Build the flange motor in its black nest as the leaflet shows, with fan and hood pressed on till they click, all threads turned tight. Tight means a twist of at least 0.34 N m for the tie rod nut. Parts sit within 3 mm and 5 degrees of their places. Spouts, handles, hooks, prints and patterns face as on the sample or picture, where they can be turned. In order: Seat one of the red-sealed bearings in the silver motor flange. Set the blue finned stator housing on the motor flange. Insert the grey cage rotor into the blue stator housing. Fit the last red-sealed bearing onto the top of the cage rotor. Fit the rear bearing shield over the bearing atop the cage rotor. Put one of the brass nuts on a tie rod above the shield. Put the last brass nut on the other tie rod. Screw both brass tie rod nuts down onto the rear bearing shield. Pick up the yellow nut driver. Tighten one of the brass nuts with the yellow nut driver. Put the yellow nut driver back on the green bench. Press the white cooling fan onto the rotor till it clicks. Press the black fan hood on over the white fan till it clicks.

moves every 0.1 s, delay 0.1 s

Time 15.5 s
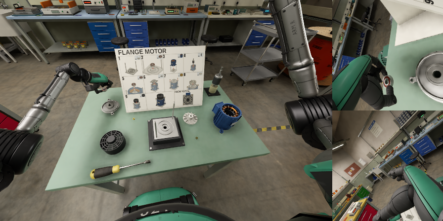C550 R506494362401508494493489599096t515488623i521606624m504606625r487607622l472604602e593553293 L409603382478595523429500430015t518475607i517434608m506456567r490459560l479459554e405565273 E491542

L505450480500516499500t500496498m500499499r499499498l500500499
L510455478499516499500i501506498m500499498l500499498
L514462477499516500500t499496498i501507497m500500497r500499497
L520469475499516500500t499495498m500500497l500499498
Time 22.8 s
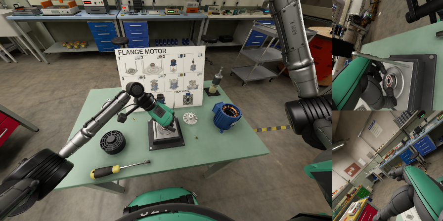C550 R506494362401508494493489599096t515488623i521606624m504606625r487607622l472604602e593553293 L499607320517595526420498559021t517478606i517428608m506456574r490459566l478461559e419582267 E491542

hold
hold
Lt500498500i500503500
Lt501492500i501505500
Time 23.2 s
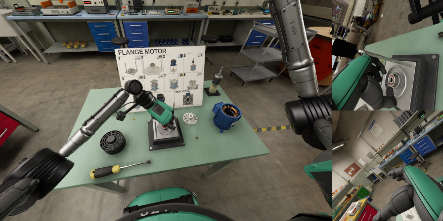C550 R506494362401508494493489599096t515488623i521606624m504606625r487607622l472604602e593553293 L499606320518595525420500559020t517478606i517429608m506456574r490460566l478461559e419582268 E491542

hold
Lt501497500i501505500
Li500505500
Lt500501500
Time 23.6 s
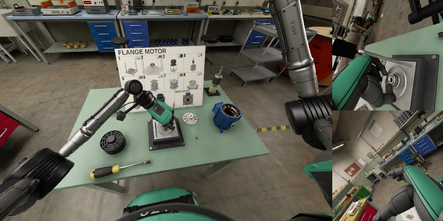C550 R506494362401508494493489599096t515488623i521606624m504606625r487607622l472604602e593553293 L499606320518595525420500559011t518472606i518434608m506456574r490460566l478461559e419582268 E491542

Lt500498500
Lt500496500i500501500
Lt500499499i501502499
Lt500497499i501505499m500500497r500500498l501499498
L500500500t500501500i500501500m499500500r499500500l501499500
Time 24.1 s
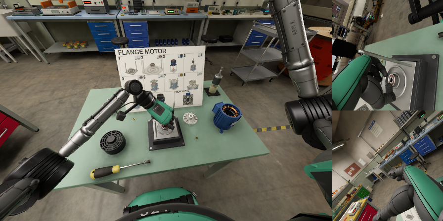C550 R506494362401508494493489599096t515488623i521606624m504606625r487607622l472604602e593553293 L499606320518595525420500559008t518470606i518438607m506456574r490460566l478461559e419582268 E491542

L500503500t500498500i500501500m500500499
L500506500t500500501i499497501m500500502
L500508500r500500501
L499508500m500500501
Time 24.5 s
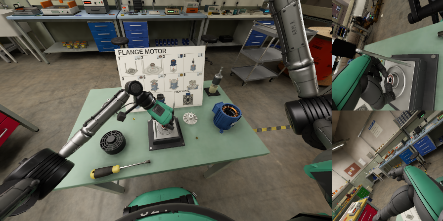C550 R506494362401508494493489599096t515488623i521606624m504606625r487607622l472604602e593553293 L499607320518595525420500559006t518469606i518439607m506456573r490460566l479461559e419583267 E491542

L499509500
L499512500
L499515499
L499517499
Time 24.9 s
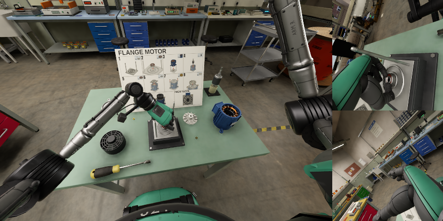C550 R506494362401508494493489599096t515488623i521606624m504606625r487607622l472604602e593554294 L499609321519595526420500559005t517468604i518438606m506456574r490460566l479461559e419583267 E491542

Lt502500502i500500502m500500499r500500499
Lt502498501i500502501m500500497r500500497l500500498
Lt502496500i500502501
Lm500500497r500500497l501500497
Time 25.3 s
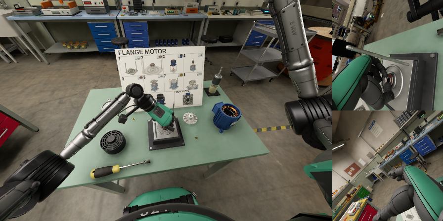C550 R506494362401508494493489599096t515488623i521606624m504606625r487607622l472604602e593554294 L500610321519595525420500559003t516466604i518439605m506456573r490460564l479460558e419584267 E491542

Lm500500497r500500497
L498507501m500500497l501499498
L498502501m500500497r500500497l500500498
L499497501t501501501i500501502m500500497l500500498
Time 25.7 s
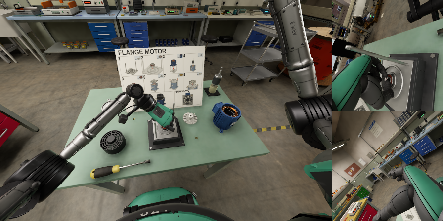C550 R506494362401508494493489599096t515488623i521606624m504606625r487607622l472604602e593553294 L500610321519595525420500559000t517463604i519441604m506456569r490460561l479460555e419584267 E491542

L500493501500500500500t500502501i499500502m500500497r500499497l500500498
Lt499505502i499497502m500500503r500500503l500501503
Lm500501507
L500499500
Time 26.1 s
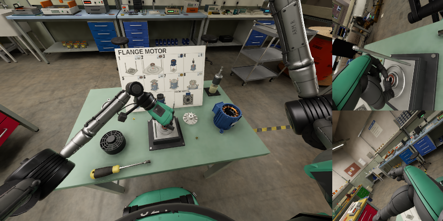C550 R506494362401508494493489599096t515488623i521606624m504606625r487607622l472604602e593553293 L500608321519595525420500559003t517466605i518439607m506457568r490460561l479461555e420583267 E491542

L500499500i500499501m500500504r500500502l500500502
Lr500500502
L500501500m500499501r500500502l501500502
L500503500r500500502
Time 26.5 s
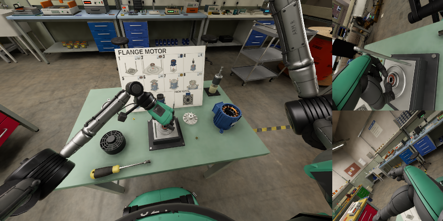C550 R506494362401508494493489599096t515488623i521606624m504606625r487607622l472604602e593553293 L500608321519595525420500559006t517468606i518437608m506457574r490460564l478461558e420583267 E491542

L500504500
L500504500l500500501
L500505500
L500507500
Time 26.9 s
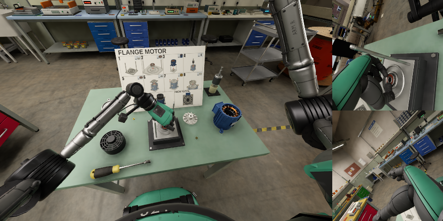C550 R506494362401508494493489599096t515488623i521606624m504606625r487607622l472604602e593553294 L500609321519595525420500559006t517468606i518438607m507456574r490460566l479461560e420583267 E491542

L499508500
L499510500t501501501
R500500501 L499512500i499499502
L498513499
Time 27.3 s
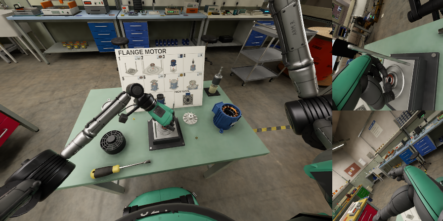C550 R506494362401508494493489599096t515488623i521606624m504606625r487607622l472604602e593554294 L500610321520595525420501559005t517468605i518438606m507456574r490460566l479461560e420584267 E491542

L498515499i499499503
L498517500i499498504
L498519500
L498521500t502502503
L499500500i499498505
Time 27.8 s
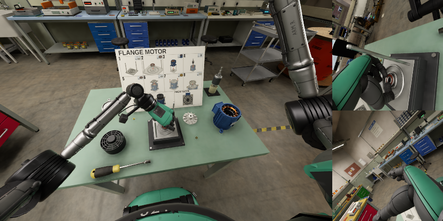C550 R506493362401508494493489599096t515488623i521606624m504606625r487607622l472604602e593554294 L500610322520595526420501559005t517467604i518439605m507456574r490460566l479461560e420584268 E491542

hold
Lt502502503i499497505
Lt500500501i499498503
L499504500
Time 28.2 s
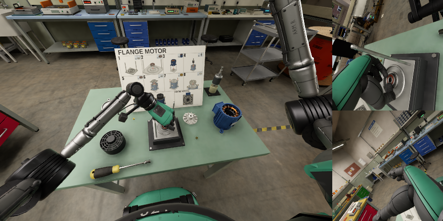C550 R506493362401508494493489599096t515488623i521606624m504606625r487607622l472604602e593553294 L500609321519595525420501559007t518469608i518438609m507456574r490460566l479461560e420583267 E491542

Lt499500500i499497502
L499504500t499500499
L499500500t499504499i499493501
L499493499i499492501
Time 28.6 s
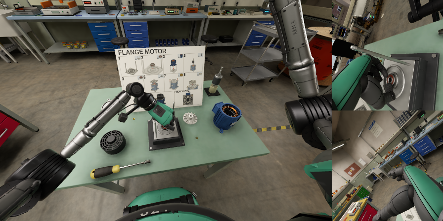C550 R506494362401508494493489599096t515488623i521606624m504606625r487607622l472604602e593553293 L500609321519595525420500559008t517469607i517437609m507456574r490460566l479461560e420583267 E491542

L500483500t500503499
L500474500i500500499
L500475499i501503498
L500481500
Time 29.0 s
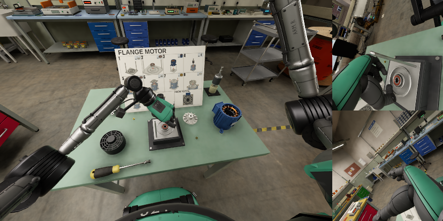C550 R506493362401508494493489599096t515488623i521606624m504606625r487607622l472604602e593553293 L500600321519595525420500559013t517472606i517432609m507456574r490460566l479461560e420581270 E491542

L500490500
hold
Li500501500
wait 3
Ri501500500m501500500r500484501l500495502
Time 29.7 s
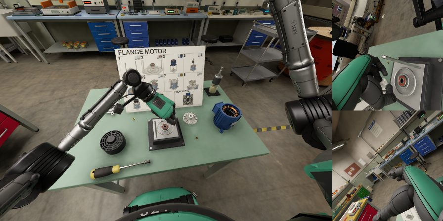C550 R506494362401508494493489599096t515488623i521606624m504606625r487607622l472604602e593553293 L500598321519595525420500559012t517472606i518434608m507456574r490460566l479461560e420580270 E491542

Ri502500500r500456492l502471507
Rm502500500r502438465l506442491
Ri502500500r503451448l507441464
Rr503477457l505466455
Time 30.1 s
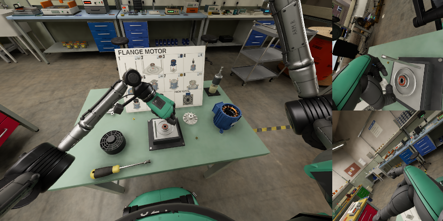C550 R506494362401508494493489599096t515488623i523605624m506606625r489544591l477547595e593553293 L500598321519595525420500559012t517472606i518434608m507456574r490460566l479461560e420580270 E491542

Rr501496479l501491469
Rl500501486
Rr500501495l500500494
L497496500500498500500
